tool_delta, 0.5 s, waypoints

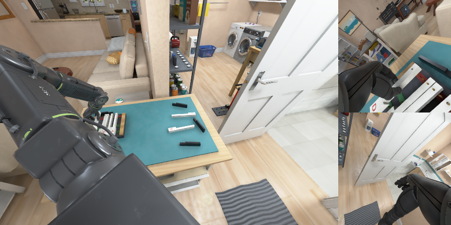R 473 20 120, 0 100 0, 67 0 74, 81, tips 13 -10 103, 18 89 104, 3 90 105, -11 90 102, -24 88 86. L -445 524 445, 1 100 -1, 99 -1 13, 8, tips 13 -29 104, 17 -50 105, 3 -49 105, -10 -49 102, -23 -46 92. Base. Head 42 46. Camera 1433, 0 72 69, 100 0 0

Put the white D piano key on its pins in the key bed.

R500500500 L500501508499496502492t500485495i500509497m501505498r500502499l500500500 B500500500
